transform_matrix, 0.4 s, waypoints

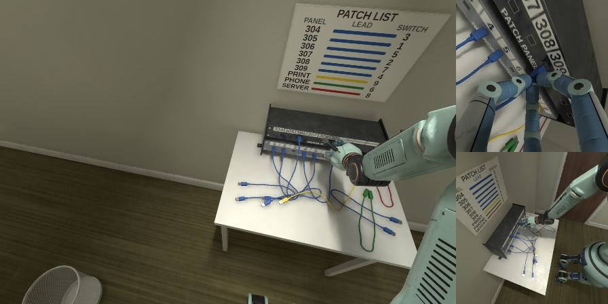R 596 -74 170, 80 0 -60, 31 -85 42, 7, tips 0 -10 147, 13 8 146, -8 5 146. Base. Camera 47 226 758, 61 13 -78, 21 -98 0
matrix: 0.512 0.315 0.799 0.596 0.524 -0.852 0.000 -0.074 0.680 0.419 -0.601 0.170; gripper: 0.007; thumb: 0.000 -0.010 0.147; index: 0.013 0.008 0.146; middle: -0.008 0.005 0.146
base: 0.000 0.000 0.000

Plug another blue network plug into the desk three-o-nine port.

matrix: 0.512 0.315 0.799 0.603 0.524 -0.852 0.000 -0.075 0.681 0.419 -0.601 0.171; gripper: 0.000; thumb: 0.000 -0.006 0.144; middle: -0.004 0.001 0.144
